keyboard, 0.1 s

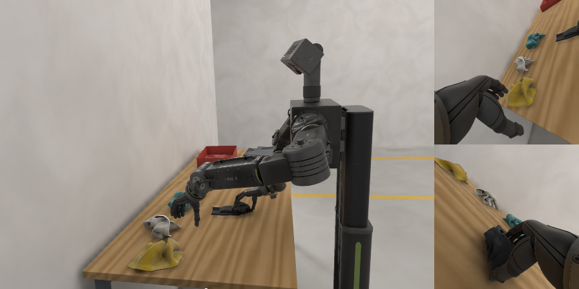R 96 646 1438, -44 90 3, -90 -44 7, 66, tips 12 -1 104, 18 79 105, 4 76 105, -11 76 102, -23 77 91. L -117 454 944, -6 100 6, 68 8 -72, 66, tips 12 0 104, 18 -78 105, 4 -79 105, -11 -79 102, -23 -80 90. Base. Camera 676, -1 22 98, 100 6 0

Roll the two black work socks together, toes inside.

R> x8 thumb 1 1 0 index 0 1 0 ring 0 -1 0
